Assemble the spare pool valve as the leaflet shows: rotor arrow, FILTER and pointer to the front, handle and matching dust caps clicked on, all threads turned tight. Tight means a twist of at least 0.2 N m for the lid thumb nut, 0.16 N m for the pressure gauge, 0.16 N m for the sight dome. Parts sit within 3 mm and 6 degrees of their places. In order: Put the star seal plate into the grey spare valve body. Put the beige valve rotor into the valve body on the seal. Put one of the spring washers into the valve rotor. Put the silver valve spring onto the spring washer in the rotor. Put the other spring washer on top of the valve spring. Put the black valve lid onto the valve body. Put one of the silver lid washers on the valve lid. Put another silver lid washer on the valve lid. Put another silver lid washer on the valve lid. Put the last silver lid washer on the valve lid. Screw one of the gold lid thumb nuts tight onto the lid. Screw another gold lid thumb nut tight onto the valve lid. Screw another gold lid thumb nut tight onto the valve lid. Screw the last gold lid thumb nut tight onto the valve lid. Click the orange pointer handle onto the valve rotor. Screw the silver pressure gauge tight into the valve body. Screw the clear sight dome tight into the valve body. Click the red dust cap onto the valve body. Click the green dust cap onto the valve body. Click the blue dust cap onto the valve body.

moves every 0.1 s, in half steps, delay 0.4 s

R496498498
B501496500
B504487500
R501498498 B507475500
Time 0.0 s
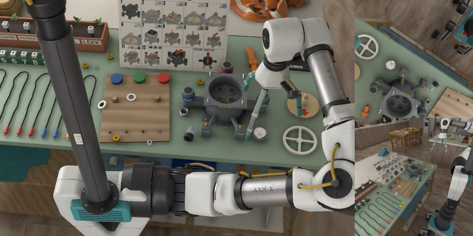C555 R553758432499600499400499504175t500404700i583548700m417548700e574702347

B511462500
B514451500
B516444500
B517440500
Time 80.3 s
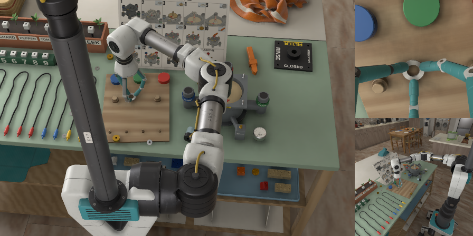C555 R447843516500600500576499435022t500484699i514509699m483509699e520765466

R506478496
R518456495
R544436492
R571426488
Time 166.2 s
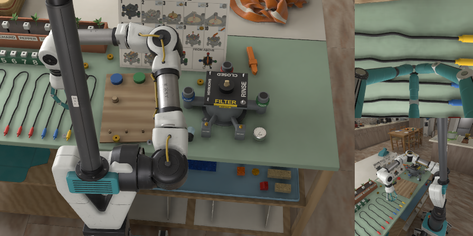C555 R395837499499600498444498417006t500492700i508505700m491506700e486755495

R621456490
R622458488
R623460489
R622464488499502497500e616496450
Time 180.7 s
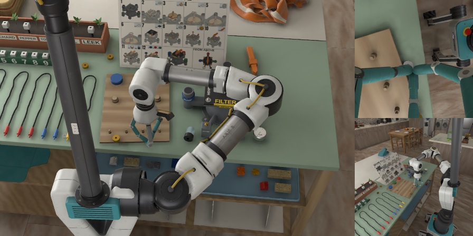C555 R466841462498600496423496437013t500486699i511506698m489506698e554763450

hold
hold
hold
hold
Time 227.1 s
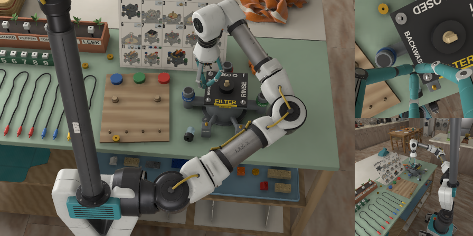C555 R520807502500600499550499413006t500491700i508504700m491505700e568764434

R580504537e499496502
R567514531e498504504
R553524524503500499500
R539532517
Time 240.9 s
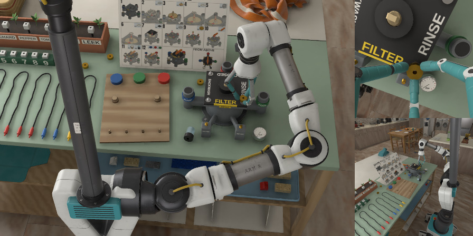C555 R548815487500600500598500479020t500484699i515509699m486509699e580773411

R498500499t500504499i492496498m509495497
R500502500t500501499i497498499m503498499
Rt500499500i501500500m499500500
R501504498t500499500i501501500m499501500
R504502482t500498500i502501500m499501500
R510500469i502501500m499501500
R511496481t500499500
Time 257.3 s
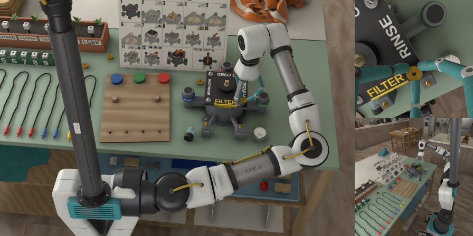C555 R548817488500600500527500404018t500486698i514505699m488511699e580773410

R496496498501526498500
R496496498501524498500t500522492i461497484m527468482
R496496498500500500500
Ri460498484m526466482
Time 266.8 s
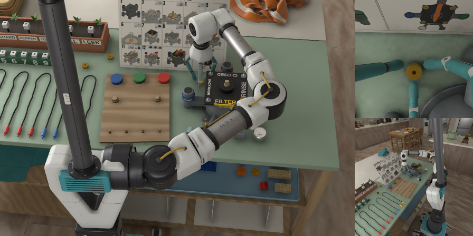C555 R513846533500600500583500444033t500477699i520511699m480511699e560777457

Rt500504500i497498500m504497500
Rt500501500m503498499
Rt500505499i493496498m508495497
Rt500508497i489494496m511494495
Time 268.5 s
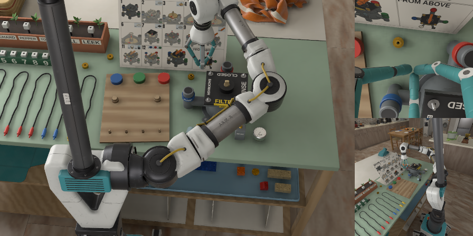C555 R514816532500600500590500457001t500492697i506503696m495503697e558765457

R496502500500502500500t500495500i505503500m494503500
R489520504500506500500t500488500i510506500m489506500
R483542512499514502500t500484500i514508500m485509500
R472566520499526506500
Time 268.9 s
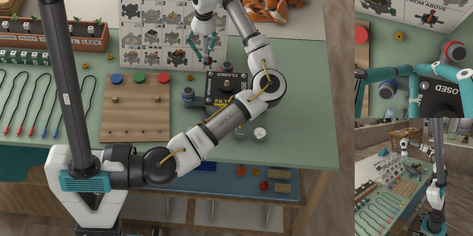C555 R515810531500600500593500463001t500493699i506503699m495503700e557764457

R468582525498536508500t500494500i506503500
R465592527497544510500
R465594527496546509500
R465586525497542507500
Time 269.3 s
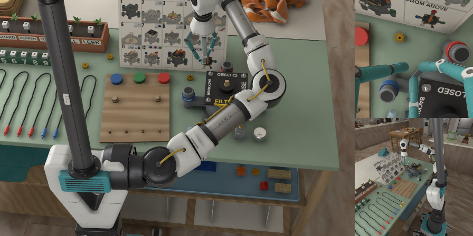C555 R512815533499600500590501457032t500477699i519511699m481511700e557766459

R472574520497536507500
R480558515499526506500e494520513
R485542508500518504500
R489524504
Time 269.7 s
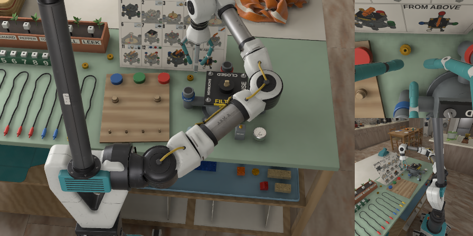C555 R507829537495600498579503438036t500475699i521512699m479512700e555772463

R493510501
hold
hold
hold
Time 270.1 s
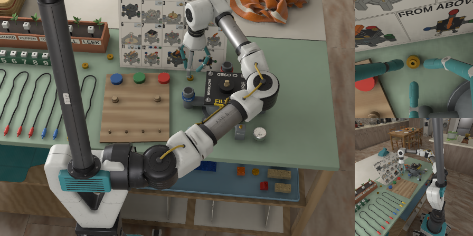C555 R504840540491600498568504427036t500475699i521512699m479512700e555775464

R499498497
R498504499
R500508500
R500512500
R498512499
R499512497
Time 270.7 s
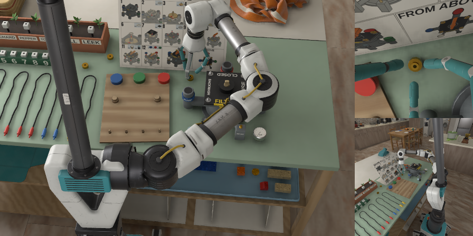C555 R504840540491600498568505427036t500475699i521512699m479512700e555775464

R497512496
R499512497
R499512497
R498512499
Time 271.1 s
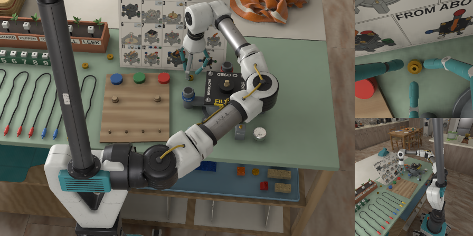C555 R504843540491600498568505427036t500475699i521512699m479512700e555776464

R496512498
R496512498
R497510496
R499506497
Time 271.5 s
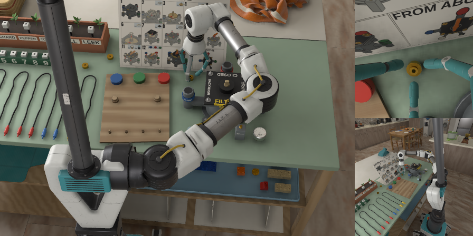C555 R504845540491600498568505427036t500475699i521512699m479512700e555777464

hold
R498498499
Ri500501501
hold
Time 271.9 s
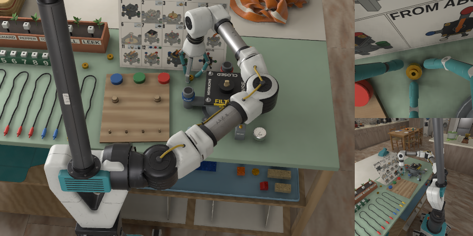C555 R504847540491600498568505427036t500475699i521512699m479512700e555778464

hold
R497498496i501501501
hold
Ri500501501m501499500
Rt500505500i495498500m505497500
hold
Rt500505500i495497500m505497500
Rt500505500i495497500m505497500
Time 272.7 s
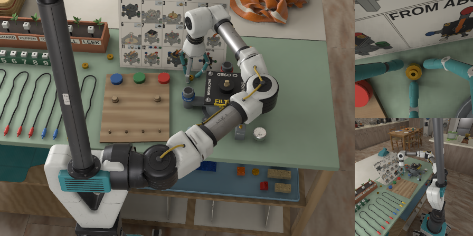C555 R504847540491600498568505427035t500475699i521512700m480512700e555778464

Rm505497500
Rt500499500i495497500m501499499
Rt500504498i493496497m507496497
Rt500511496i486492494m515491494
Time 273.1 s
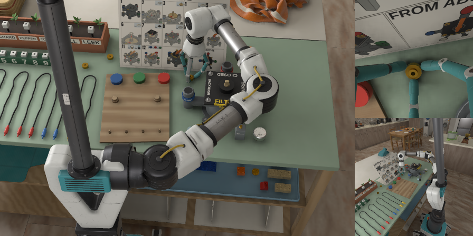C555 R504847540491600498568505427023t500481699i516509700m485509700e555778464

Rt500518494i481489491m522488491
hold
R498482499
R498458499i482488492m520487491
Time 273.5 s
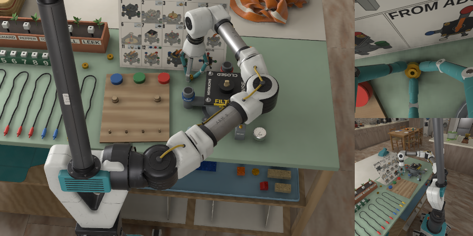C555 R504847540491600498568505427020t500482699i513508699m487508699e555778464

R487438489500502491500m520486491
R468430475499504479500
R437438451498508459500
R408452433498512439500
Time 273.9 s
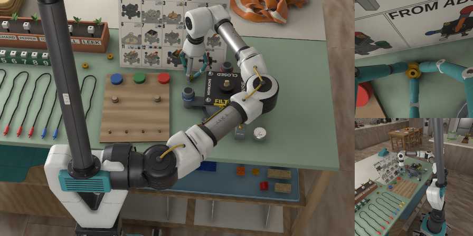C555 R504845540491600498568505427019t500483699i513508699m487508699e555777464

R385466415500514422500e386414589
R375480406502516414500e340388600
R373490400506516410500e294374600
R380500399508516410500e267398591
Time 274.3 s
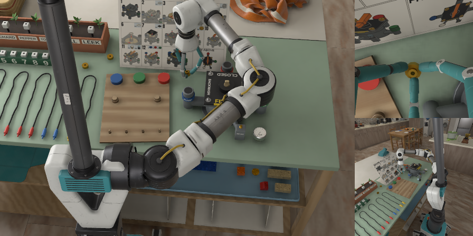C555 R497836534509600497565492424019t500483699i513508699m487508699e549770469

R385510402509514413500i482488492m519486491e246436579
R392520407509512418500e230464558
R401530416510510425500e229482531
R416536430510508434500e252508511
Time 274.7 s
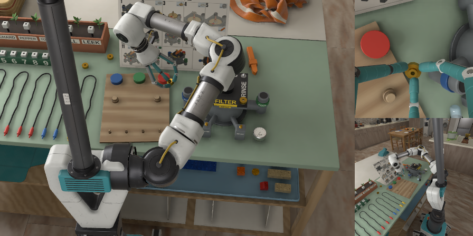C555 R480832518556583497547466419019t500483699i513508699m487508699e519751486

R436540444508506446500e308534502
R458544462506504465500
R479538479502502481500
R492522489
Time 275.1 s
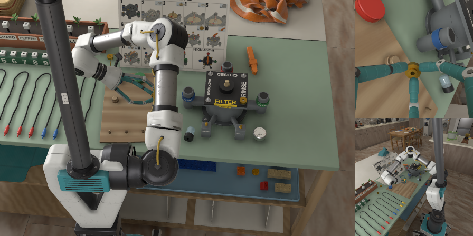C555 R466834505586551496523454414019t500483699i513508699m487508699e475746493

R498508495i483487493m519485492
hold
hold
hold
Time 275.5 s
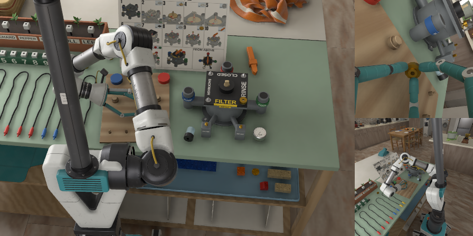C555 R461840500593536496514453413019t500483699i513508699m487508699e459753493

hold
hold
hold
R499500497
hold
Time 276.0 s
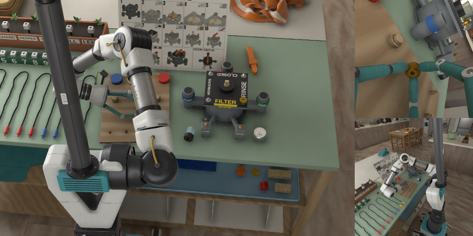C555 R461840500593536496514453413019t500483699i513507699m487507699e458753493

hold
R498498499
hold
Ri483487492m518485491
hold
R499502497
R499506497
R498510499
R496510498
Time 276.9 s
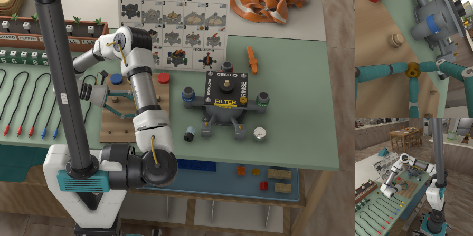C555 R461841500593536496514453413019t500483699i513507699m487507699e458753493

R496510498
R497510496
R499510497
R499510497
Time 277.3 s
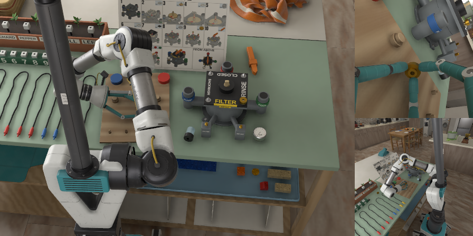C555 R461842500593536496514453413019t500483699i513507699m487507699e458754494

R498508499
R499496497m516483492
hold
hold
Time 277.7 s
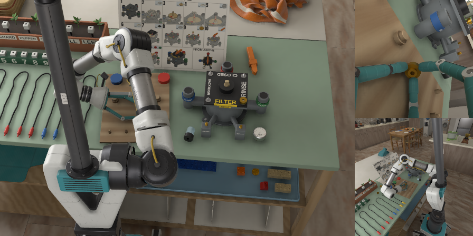C555 R461844500593536496514453413019t500483699i513507699m488507699e458756494

hold
hold
R498498499
Rt500513496i487492495m511487494
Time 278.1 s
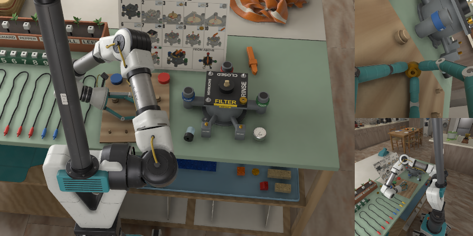C555 R461844500593537496514453413019t500482699i514506699m488507699e458755494

Rt500510497i491494497m508489496
Rt500508498i494495498m506491497
R496500498t500507499i496496499m505493498
R494500499t500506499i496496499m504495498
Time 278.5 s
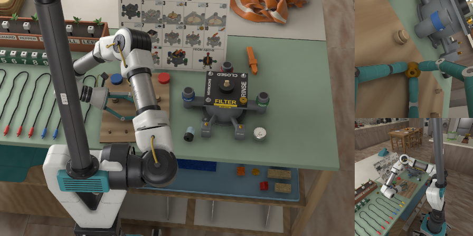C555 R461844500593536496514453413019t500482699i514507699m487507699e458755494

Rt500505499i497497499m503495499
R492500498i496498499m502495499
R492502498m501495499
R492502498t500504499i497498499m501496499
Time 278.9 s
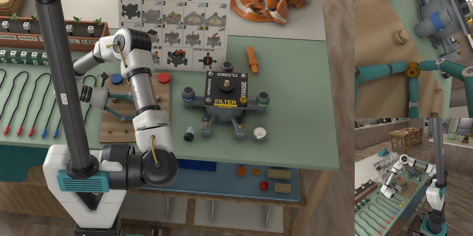C555 R461844500593536496515453413020t500481699i515507699m488508699e458756494

R492502498i497498499
R492502498
hold
Ri496498499
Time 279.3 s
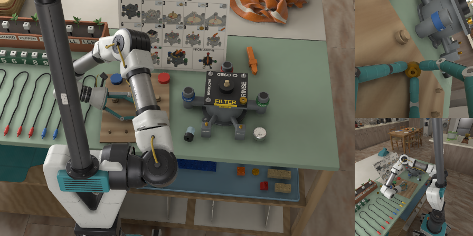C555 R460844500593536496514453413021t500482699i515507700m488509700e457756494

hold
hold
R495500497t500501499i498499499m500497499
R495498497t500501500i500499500m500499500
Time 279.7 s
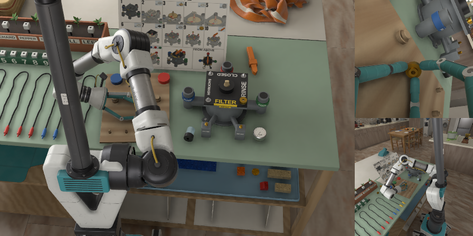C555 R460844500593536496514453413021t500482699i516508700m488509700e457756494

Rt500499500i501500500m499500500
Rt500498500i501501500m498501500
R494496499t500497500i502501500m498501500
R492494498t500496500i503501500m497501500
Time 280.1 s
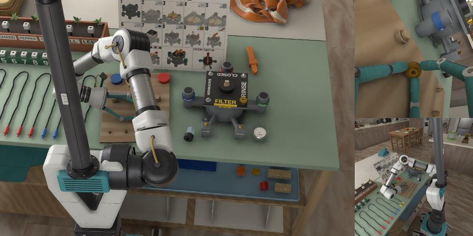C555 R460844500593536496514453413022t500482699i516508700m487510700e457756494

R487490500501500503500t500491501i506504500m491504500
R483488498500500504500t500491501i504503500m492503500
R476486499501500507500t500492500m495501499
R474486498501500507500t500496500m499499500
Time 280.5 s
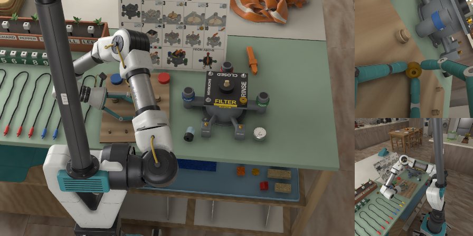C555 R459844500593536496514453413026t500480699i518509700m486511700e456756494

R478488500501500507500t500501500m500499500
Rt500504500i500501499
Rt500504500
hold
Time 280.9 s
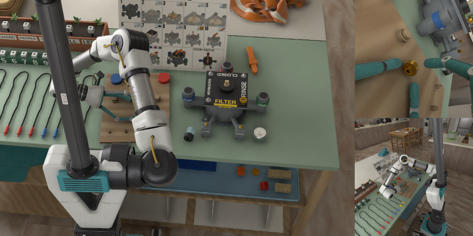C555 R455842500592540496516454413041t500470700i522512700m478513700e456755493

hold
R499484497497498514500t500494500i505503500m495503500
R502470496495498533500t500489500i509505500m490505500
R506460496492496554500
R512462497490494566500
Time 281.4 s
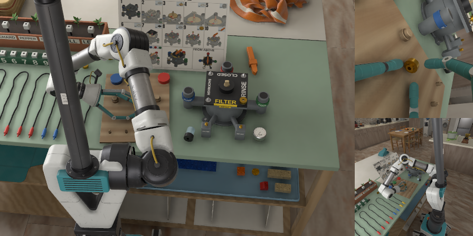C555 R454842500591541496517454413038t500474700i522513699m478513700e456754493

R517468497490492575500
R520470496490492580500
R522470495491492582500e718486455
R525472494491490582500
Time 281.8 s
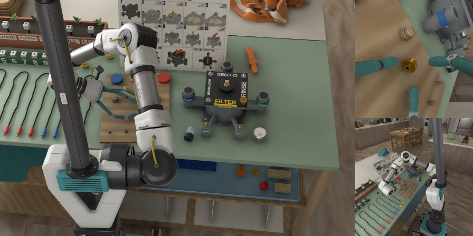C555 R454839500581558496527456414058t500464700i530518699m469518700e472745492

R525474494494490581500
R526480493496488581500
R522486495496488581500
R520492496498488577500
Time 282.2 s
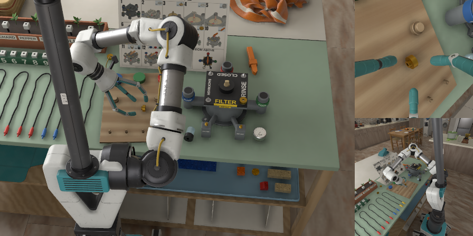C555 R455836500548587495549468418060t500463700i531518699m468518700e507741486

R515496496500490569500e647594403
R512498499501492558500
R505498498501496538500
hold
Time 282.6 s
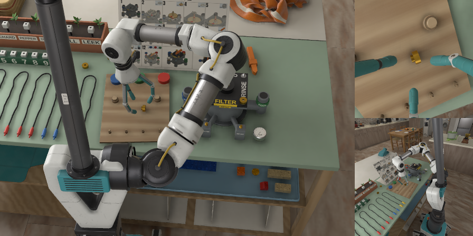C555 R457834499499600494564496424060t500463700i531518699m468518700e540752472

hold
hold
hold
hold
